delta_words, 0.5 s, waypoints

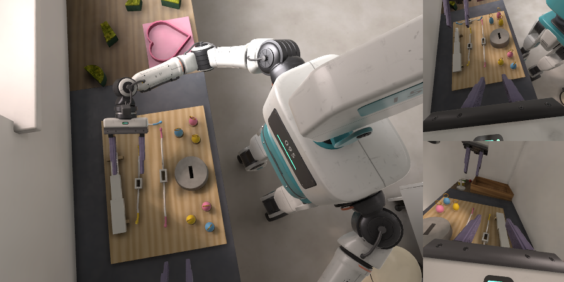R -262 916 157, 0 40 -92, -99 -13 -6, 72. L -93 878 -123, -8 84 54, 99 2 12, 50. Base. Camera 1915, 0 96 27, 100 0 0

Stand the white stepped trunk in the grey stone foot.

R left 67 down 81 near 91 tipaway 7 ccw 5 tipright 7 L left 3 down 12 near 5 tipnear 2 cw 1 tipright 1 B500500500
